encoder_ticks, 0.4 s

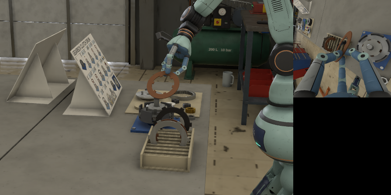R joints 22 3 129 68 54 46, 409 28 218, 40 61 -68, -28 -63 -72, 7, tips 0 -7 146, 12 7 148, -12 7 147. Torso joints 271. Base. Camera 548 1740 644, -3 -96 -29, -100 3 1
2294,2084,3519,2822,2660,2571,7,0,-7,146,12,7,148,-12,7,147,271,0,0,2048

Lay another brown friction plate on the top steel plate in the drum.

2461,2300,3543,3025,2876,2263,0,0,6,139,8,-3,144,-8,-3,143,271,0,0,2048
